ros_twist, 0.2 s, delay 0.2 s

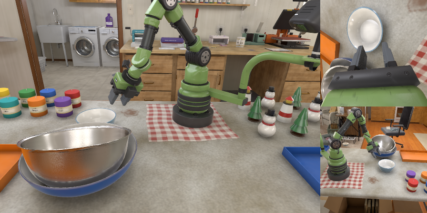R 295 -133 135, 19 -53 -83, -93 17 -33, 40. Camera 714 469 426, -67 -62 -40, -69 73 2

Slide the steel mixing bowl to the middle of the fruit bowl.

twist: {linear: {x: 0.119, y: 0.190, z: 0.085}, angular: {x: 0.35, y: 0.02, z: -0.28}}
gripper: {position: 0.050}
